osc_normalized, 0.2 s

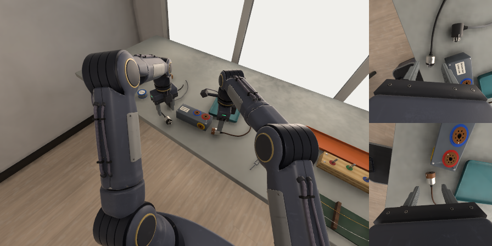R 564 143 80, -1 2 -100, 96 28 0, 57. L 521 395 79, -1 -1 -100, 87 -49 0, 57. Camera 43 39 655, 58 31 -75, 47 -88 0

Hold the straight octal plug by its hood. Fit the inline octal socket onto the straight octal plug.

[0.000, 0.004, -0.028, 0.000, 0.000, 0.000, -0.03, 0.000, 0.004, -0.019, 0.000, 0.000, 0.000, -0.04]
